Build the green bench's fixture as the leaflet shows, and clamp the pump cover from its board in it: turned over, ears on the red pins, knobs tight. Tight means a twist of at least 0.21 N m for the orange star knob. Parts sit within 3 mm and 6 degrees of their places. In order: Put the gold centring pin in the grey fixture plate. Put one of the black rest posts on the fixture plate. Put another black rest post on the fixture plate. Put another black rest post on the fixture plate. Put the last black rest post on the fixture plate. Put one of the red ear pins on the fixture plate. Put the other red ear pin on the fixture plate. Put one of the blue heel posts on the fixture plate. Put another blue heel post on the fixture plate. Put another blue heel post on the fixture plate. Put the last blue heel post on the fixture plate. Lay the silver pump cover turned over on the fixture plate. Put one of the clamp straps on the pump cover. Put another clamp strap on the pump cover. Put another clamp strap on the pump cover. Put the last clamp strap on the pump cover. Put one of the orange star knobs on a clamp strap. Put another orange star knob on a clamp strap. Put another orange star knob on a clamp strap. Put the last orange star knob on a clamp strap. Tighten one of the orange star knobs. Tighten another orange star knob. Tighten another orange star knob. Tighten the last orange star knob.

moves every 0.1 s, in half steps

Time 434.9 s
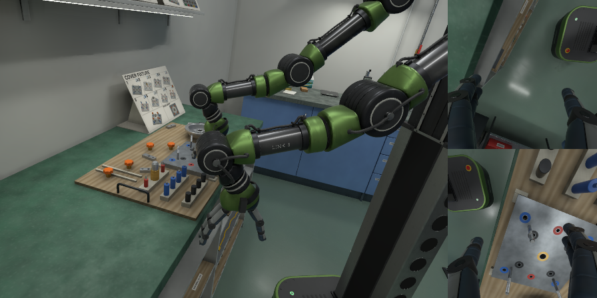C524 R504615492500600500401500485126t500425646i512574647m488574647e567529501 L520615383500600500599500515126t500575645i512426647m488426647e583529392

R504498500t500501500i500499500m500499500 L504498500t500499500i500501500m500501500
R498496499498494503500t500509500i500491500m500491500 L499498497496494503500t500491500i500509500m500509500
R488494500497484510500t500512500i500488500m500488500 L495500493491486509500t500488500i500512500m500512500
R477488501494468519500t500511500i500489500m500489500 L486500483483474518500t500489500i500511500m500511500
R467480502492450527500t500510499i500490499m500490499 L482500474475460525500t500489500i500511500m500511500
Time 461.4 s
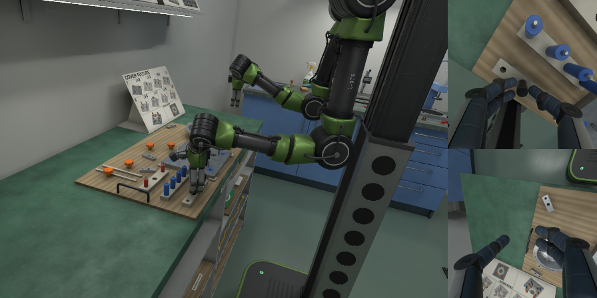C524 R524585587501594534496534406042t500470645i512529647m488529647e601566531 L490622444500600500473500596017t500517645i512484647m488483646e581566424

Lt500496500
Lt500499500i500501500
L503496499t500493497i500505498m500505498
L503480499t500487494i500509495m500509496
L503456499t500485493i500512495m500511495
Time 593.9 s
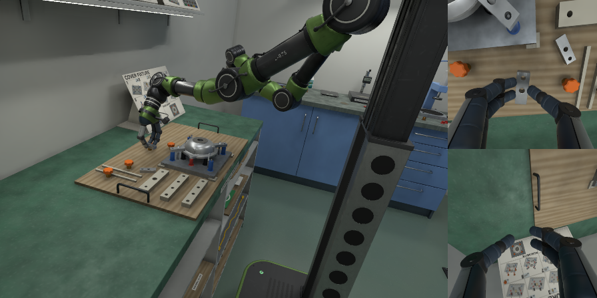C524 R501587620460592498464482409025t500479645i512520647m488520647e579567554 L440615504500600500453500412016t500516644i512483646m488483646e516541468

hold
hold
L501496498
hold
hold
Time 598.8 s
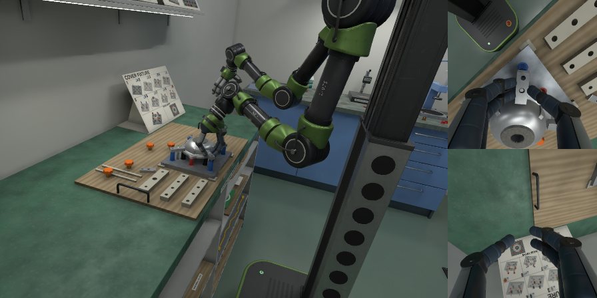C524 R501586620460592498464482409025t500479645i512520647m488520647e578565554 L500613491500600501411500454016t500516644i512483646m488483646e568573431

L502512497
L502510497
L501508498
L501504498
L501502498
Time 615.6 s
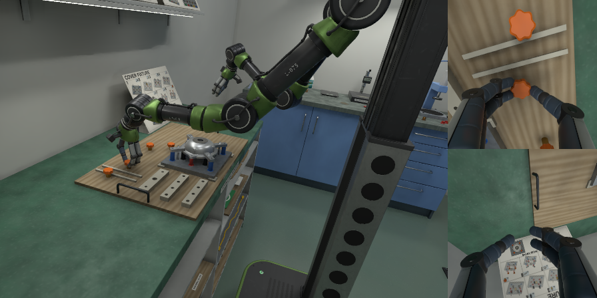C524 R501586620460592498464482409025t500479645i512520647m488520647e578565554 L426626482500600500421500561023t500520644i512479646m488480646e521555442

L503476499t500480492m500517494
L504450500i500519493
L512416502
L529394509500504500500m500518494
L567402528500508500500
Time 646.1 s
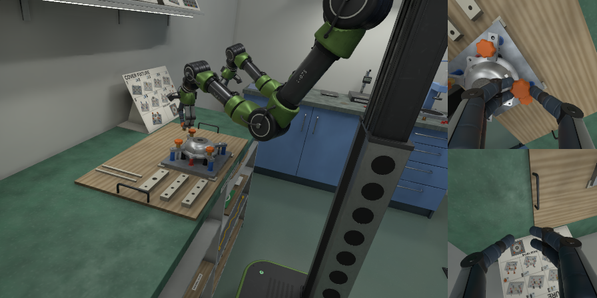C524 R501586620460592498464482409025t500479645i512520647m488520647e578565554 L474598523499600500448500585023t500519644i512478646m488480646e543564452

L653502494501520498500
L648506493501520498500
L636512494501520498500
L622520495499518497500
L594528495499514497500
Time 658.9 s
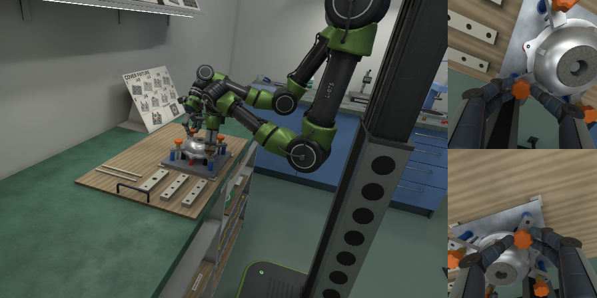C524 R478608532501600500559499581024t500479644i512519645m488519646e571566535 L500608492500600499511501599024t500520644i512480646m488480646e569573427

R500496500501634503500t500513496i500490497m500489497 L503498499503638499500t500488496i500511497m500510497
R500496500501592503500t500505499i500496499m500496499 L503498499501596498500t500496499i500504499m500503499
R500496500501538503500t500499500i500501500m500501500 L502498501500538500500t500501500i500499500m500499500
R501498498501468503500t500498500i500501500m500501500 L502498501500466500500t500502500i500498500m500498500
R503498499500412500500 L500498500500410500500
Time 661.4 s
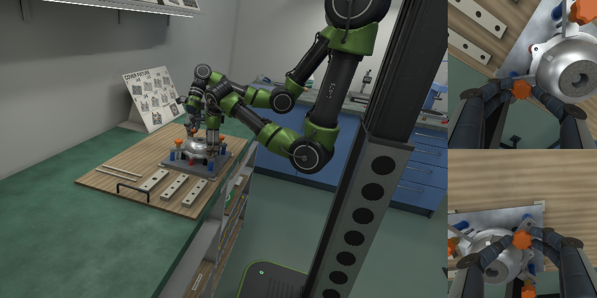C524 R478608532500600502520498598028t500475644i512520645m488521646e569564535 L500608491502600499469501595029t500523644i512477646m488477646e571573426

R504498497497402498500t500501499 L502496501503402504500
R504498497497448498500t500502499
L502498501501484503500
Lt500499500m500501500
hold
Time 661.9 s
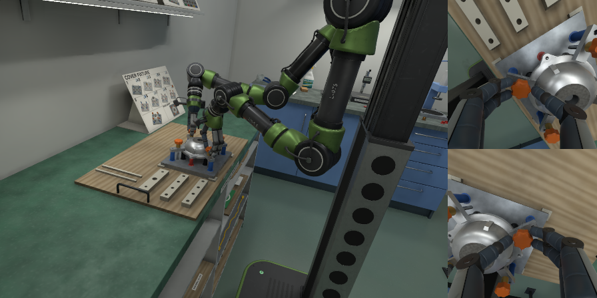C524 R478608532500600500488500599028t500476644i512521645m488521646e561561536 L500608492500600500440500580029t500523644i512477646m488477646e575573423

R503498499m500499500 Lm500502499
Rt500500501 Lt500498501m500503500
R503496499500502500500t500509498i500493498m500492498 L503500499500504500500t500498500i500503499
R504496497500512500500t500517495i500487496m500486496 L503500499500514500500t500489496i500510497m500509498
R504496497500550500500t500513496i500489497m500489497 L504500500500550500500t500483493i500516495m500514495
R503496499500592500500t500513496i500489497m500488497 L504498500498592499500i500514496
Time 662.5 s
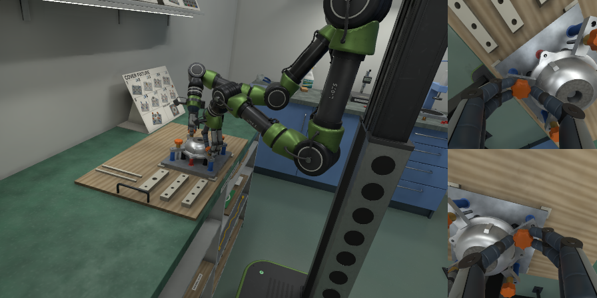C524 R478608531501600500503500600025t500478644i512519645m488520646e563562536 L500608492500600500453500588024t500520644i512479646m488479646e574573424

R503496499500624500500t500514495i500487496m500486495 L505498498500624500500t500484494i500514496m500513496
R503498499501638503500t500516494i500486496m500485495 L505498498500640500500
R503498499501642503500t500518493i500485495m500484494 L504498497503644499500t500483494i500515496m500513496
R501496498501636503500t500513495i500489496m500488496 L503498499501638498500t500487495i500511497m500510497
R501496498499594502500t500505499i500497499m500496499 L503498499501596498500t500496499i500504499m500504499
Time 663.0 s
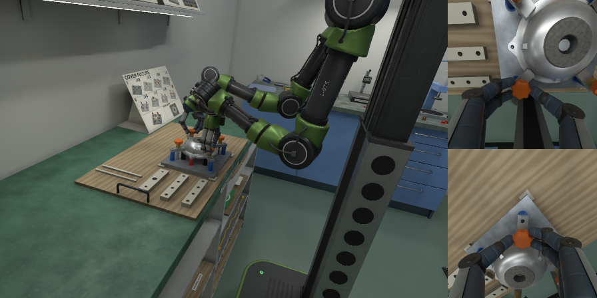C524 R478608532501600500585499552024t500478644i512518646m488519646e576568533 L500608492500600499550501587024t500520644i512479646m488479646e564572430

R501496498498540503500t500499500i500501500m500501500 L502498501501540498500t500501500i500499500m500499500
R501498498501468503500t500498500i500502500m500502500 L500498500500466500500t500502500i500498500m500499500
R502498497502414501500 L500498500500410500500
R502498497500376500500 L500500500500374500500
R503498499500362500500 L501500498502360501500
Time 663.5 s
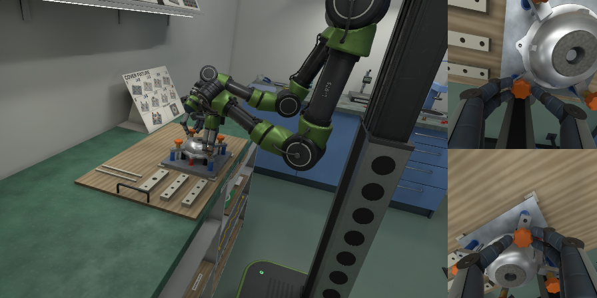C524 R479608531501600501559499581029t500476644i512522646m488522646e574567534 L500608491501600499512501599029t500523644i512477646m488478646e566573429

R503498499497356501500 L500498500501354503500
R503498499497364501500t500501501i500498500m500498500 L500498500501362503500t500503501i500504500m500503500
R501496498498406499500t500498501i500501500m500500501 L499496502503404504500t500494499i500506499m500505499
R501496498498462499500t500507499i500494499m500494499 L500498500503462504500t500485496i500512497m500511497
R501498498499534497500t500515495i500488496m500488496 L502498501501534503500t500478491i500516494m500516494
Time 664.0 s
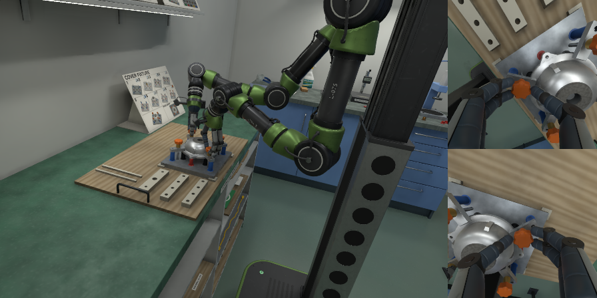C524 R478608531500600500492500600027t500477644i512521646m488521647e562561536 L500608492500600500444500583025t500521644i512479646m488479646e574573424

R502498501500588500500t500521491i500483494m500482493 L504498500499590502500t500481492i500516494
R502498501500624500500t500516493i500486495m500485494 L504498500500626500500t500486495i500514496m500513496
R502498501500638500500t500514496i500488497m500486496 L503498499500640500500t500487496i500513496m500512497
R502496501499644502500t500515496m500486496 L503498499503644499500t500486495
R500496500499636502500t500512496i500490497m500489496 L503498499503638499500t500488496i500511497m500510497
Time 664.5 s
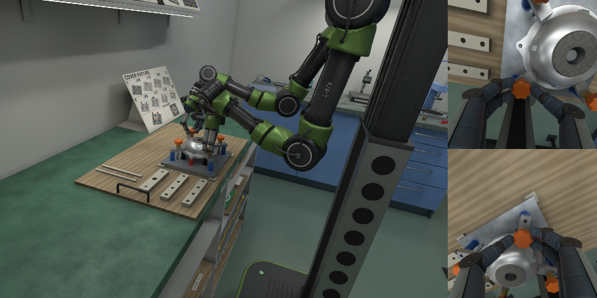C524 R478608532501600500574499567024t500478644i512519646m488519646e574567534 L500608491499600499532501595024t500521644i512479646m488480646e567573429

R501498498501594503500t500504499i500497499m500496499 L503498499501596498500t500496499i500504499m500503499
R501498498501538503500t500500499i500501499m500501499 L502498501501540498500t500501500i500499500m500499500
R501498498501468503500t500499499i500501499m500501499 L502498501500466500500t500502500i500498500m500498500
R503498499500414500500 L500498500500412500500
R504498497500378500500 L500500500500374500500
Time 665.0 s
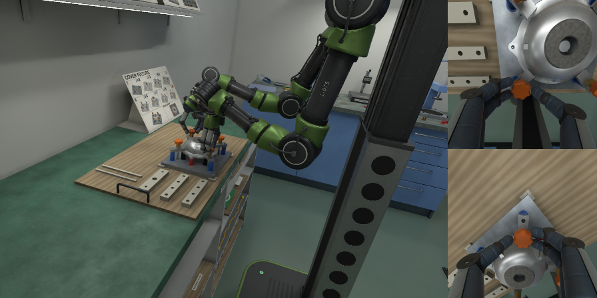C524 R478608532501600500574499567028t500477644i512521645m488521646e577568533 L500608492500600499532501595029t500523644i512477647m488477646e564572430

R504498497500362500500i500499500 L500500500500360500500
R503498499499356502500t500501500 L500498500500354500500
R503496499498364499500t500496502i500502501m500498501 L500498500502362501500t500502501i500503500m500503500
R501496498498406499500t500504500i500496500m500496500 L500498500503404504500t500494499i500506499m500505499
R501498498498462499500t500514496i500489497m500489497 L502498501503462504500t500485495i500512496m500512496
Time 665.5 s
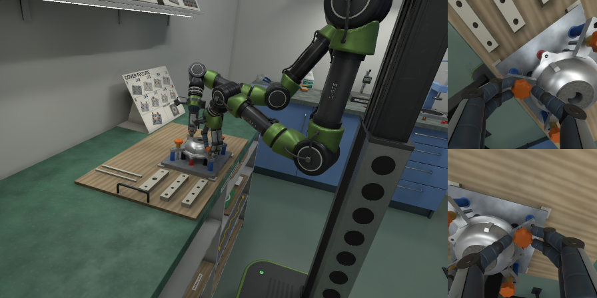C524 R479608531500600500492500600028t500476644i512522646m488521646e563562536 L500608491501600500443501582027t500522645i512479646m488479646e574573424

R501498498498534499500t500522492i500483495m500484494 L503498499501534503500t500478491i500517494m500517494
R500498500500588500500t500518493m500484494 L504498500499588502500t500481492m500516494
R500498500500624500500t500519493i500483494m500483494 L504498500500626500500t500482493m500515495
R500498500500638500500t500518493i500484495 L504496500500640500500t500483494m500514496
R500498500500642500500t500513496i500489497m500488496 L503496499503646499500t500484494i500515495m500513496
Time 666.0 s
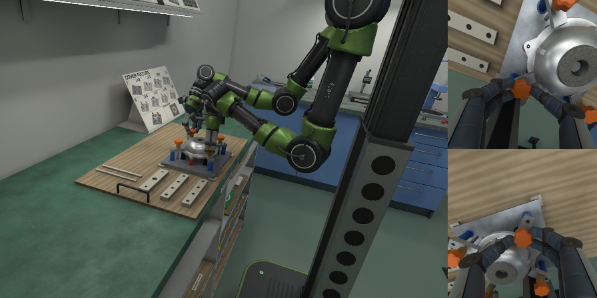C524 R478608531501600500559499581024t500479644i512520646m488519646e571566535 L500608491500600499511501599024t500521644i512480646m488480646e569573427

R500498500499634502500t500509498i500492498m500491498 L503496499503638499500t500488496i500511497m500510497
R500498500501592503500t500503499i500497499m500497499 L503496499503596499500t500496499i500504499m500503499
R500498500501538503500t500499500i500501500m500501500 L502498501501538498500t500501500i500499500m500499500
R503498499501466503500t500499500 L502498501500466500500t500502500i500498500m500498500
R503500499500412500500 L500498500498410499500
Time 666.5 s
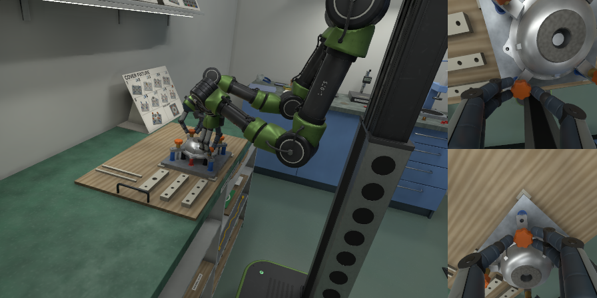C524 R478608532500600500584500554028t500477644i512522646m488522646e578568532 L500608492500600500548500588028t500523644i512478646m488478646e562572432

R503500499500376500500 L500498500500374500500
R504500497498362499500 L500498500500360500500
R504498497498358499500 L500498500501354503500
R504496497498364499500t500498501i500498500m500501500 L500498500501362503500t500502501i500503500m500503500
R503496499498406499500t500506499i500494499m500494499 L500498500503404504500t500494499i500506499m500505499
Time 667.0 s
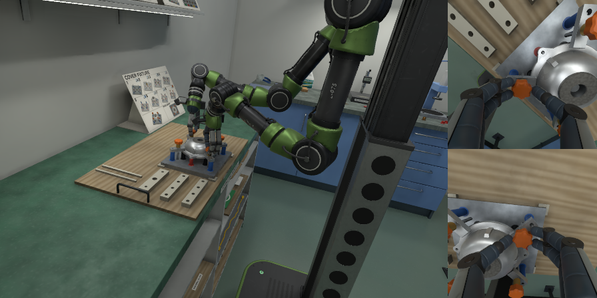C524 R479608532500600501510499599029t500476645i512522646m488521646e565563536 L500608491501600499459502591029t500524645i512478646m488478646e573573425

R503496499498462499500t500515495i500488496m500487496 L502498501503460504500t500485495i500512496m500511497
R503498499498534499500t500522491i500483494m500482494 L502498501501534503500t500478491i500517494m500516494
R500498500500588500500t500517493i500485495m500485495 L504498500499588502500t500481492i500516494
R500498500500624500500t500512497i500489497m500489497 L504498500500626500500t500482493i500516494m500515495
R500498500500638500500t500511497i500490497 L504498500502640501500t500485494i500514495m500513496
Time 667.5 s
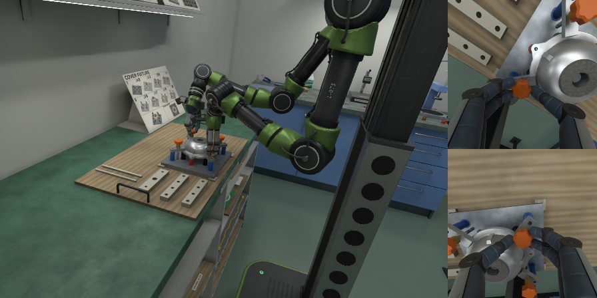C524 R478608532501600501541499591024t500478644i512520646m488520646e568564535 L500608491500600499490501599023t500521644i512480646m488480645e572573426

R500498500499642502500t500511497i500491497m500490497 L503498499503646499500t500483494i500515495m500514496
R500498500499634502500t500509497i500493498m500492498 L503498499503638499500t500487496i500512497m500510497
R500498500500592504500t500503499i500497499m500497499 L503498499501596498500t500496499i500504499m500504499
R501498498501536503500t500499500i500501500m500501500 L502498501501538498500t500501500i500499500m500499500
R501498498501466503500t500498500i500502500m500502500 L502498501500466500500t500501500i500499500m500499500
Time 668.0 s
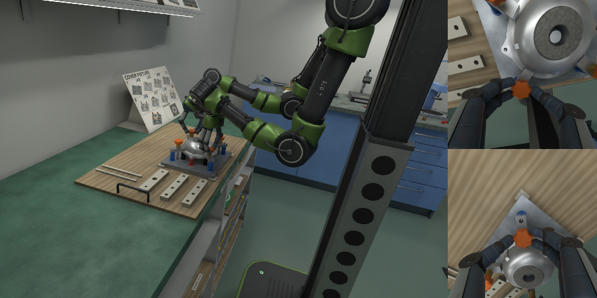C524 R478608532500600500590500544027t500477645i512521646m488521647e579568532 L500608491500600500558500582027t500522644i512478646m488479646e561572432

R503498499500412500500t500498500 L500498500500410500500
R503498499500376500500 L500498500500374500500
R504498497498362499500 L500500500500358500500
R504498497498356499500 L500498500500354500500m500501499
R504498497498364499500 L500498500501362503500i500500499
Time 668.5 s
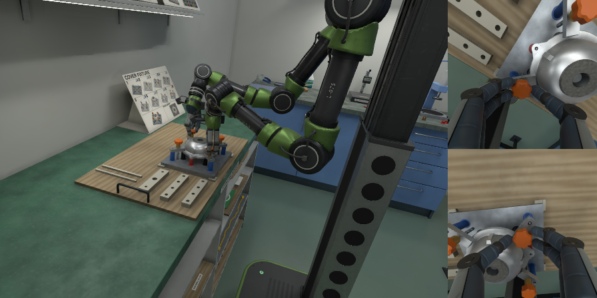C524 R478608532500600501531499595030t500476645i512522646m488522647e569564535 L500608491501600499479502598028t500523644i512478646m488478646e571573426

R504498497498402499500 L500496500503402504500
Lt500499499
R503498499498484499500t500501500 L502498501
Rt500502500 L502498501501496503500m500501500
Li500501500
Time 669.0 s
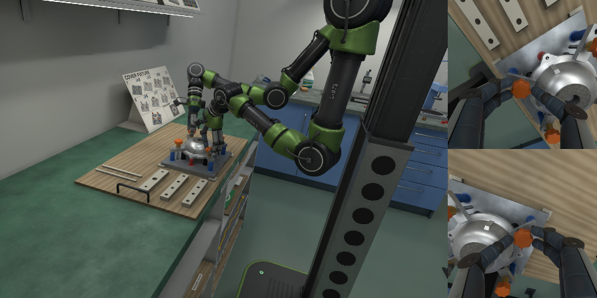C524 R478608531500600500488500599029t500477645i512522646m488522647e562561536 L500608492500600500440500580028t500523644i512477646m488477646e575573423

R503498499t500501500
Lm500502500
hold
R503498499500502500500t500502500i500498500m500497499 L503500499500502500500t500499502i500498501m500498501
R503500499500504500500t500511497i500491498m500490497 L503500499498504499500
R502500501501530498500t500519493i500484495m500484495 L503500499498530499500
R502500501501570498500t500520491i500483494m500483494 L503500499498572499500t500495498i500506498m500506498
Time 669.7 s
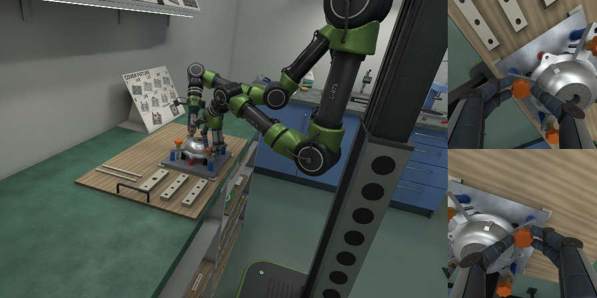C524 R478608531500600500492500600025t500479644i512520646m488521646e562561536 L500608492500600500444500583030t500522646i512476647m488476647e574573424

R502498501500610500500t500519492 L504500497500610500500t500486494i500513496m500513496
R502498501502632501500t500517493i500486495m500485495 L504498500500634500500t500481491i500517494m500517494
R502498501501642503500t500516494i500487496m500486496 L504496500501642498500t500482492i500513496m500514496
R502498501501644503500 L504496500501646498500t500481492i500513496m500514496
R502498501501616503500t500508497i500494498m500493498 L503496499501620498500t500491497i500507498m500507498
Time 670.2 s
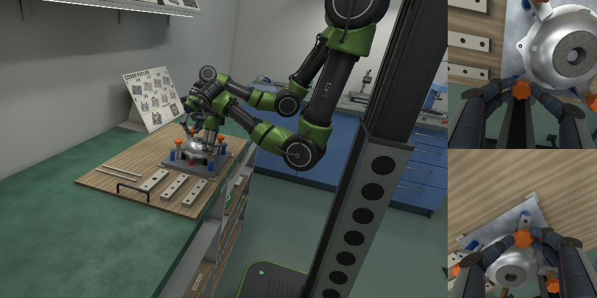C524 R478608532501600500574499567024t500479644i512520646m488520646e575567533 L500609491500600499532501595024t500521644i512480645m488480645e565572430

R502498501501568503500t500501500i500499500m500500499 Lt500501500i500501500m500501500
R503498499501502503500t500499500i500501500m500502500 L503496499501502498500t500502500i500499500m500499500
R503498499499438502500t500499500i500501500 L502496501500436500500i500499500
R503498499500392500500 L502498501500388500500
R504498497498368499500 L502500501500364500500
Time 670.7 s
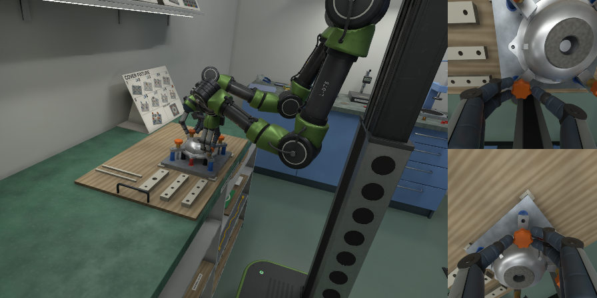C524 R478608532501600500579499561028t500477644i512522646m488522646e576567533 L500608491500600499541501591028t500523644i512478646m488478646e565572430

R503498499497360501500 L500500500502356501500
R503498499497358501500 L500498500501354503500
R501498498497384501500i500498500m500498500 L500498500502380505500i500501500
R501496498498432499500t500510497i500491497m500491497 Lt500490497i500508498m500508498
R501498498498498499500t500519493i500485495m500485495 L500498500503498504500t500482494i500515496m500514496
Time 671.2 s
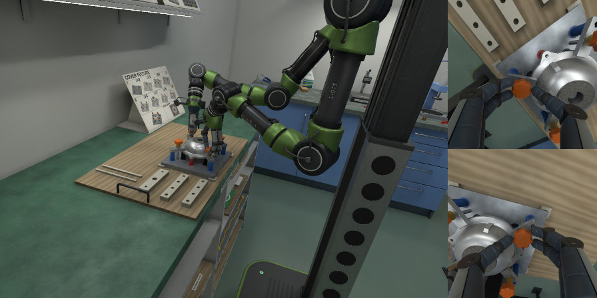C524 R479608531500600500492500600027t500477644i512521646m488521646e562561536 L500608491501600499443501582027t500522644i512478646m488479646e574573424

R500498500500562500500t500520492i500482494m500483494 L503498499500564500500t500480492i500516495m500516495
R500498500502608501500t500520492 L503498499500610500500t500480492i500517494m500516494
R500496500502634501500t500519493 L503498499500636500500m500516495
R500496500500642500500 L503498499503644499500t500481493i500516495m500515495
R500496500499644502500t500518493i500485495m500485495 L503498499503648499500m500514495
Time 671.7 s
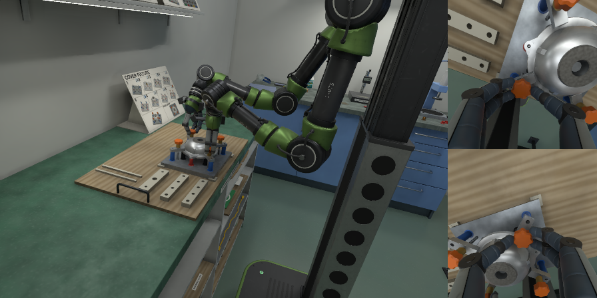C524 R478608532501600501559499581024t500479644i512519646m488519646e573566534 L500608491500600498511502599023t500521644i512480646m488481645e568573428

R500496500501616503500t500509497i500492498m500492498 L503496499503620499500t500490497i500508498m500507498
R500496500t500500499i500499500m500499500 L502498501501572498500t500500499i500501500m500501500
R500496500501500503500t500498500i500501500m500501500 L502498501501502498500t500502500i500499500m500499500
R503498499500436500500 L501498503500438500500t500501500
R503498499500392500500 L499498502500390500500
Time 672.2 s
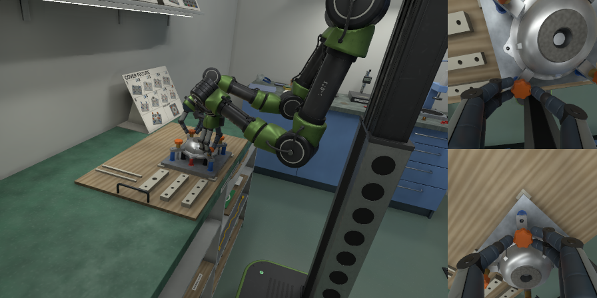C524 R478608532501600500584499554028t500477644i512522647m488521646e577568533 L500608491500600499547501588028t500523644i512478646m488478646e563572431

R504500497498368499500 L500500500500366500500
R503498499497358501500t500501500 L501500498500356500500
R504498497497354501500 L503498499501354503500m500502499
R503496499497382501500t500501501i500497500m500498500 L500498500503382504500i500502500m500502500
R502496497497430498500t500510498i500491498m500491498 Lt500490497i500509498m500508498
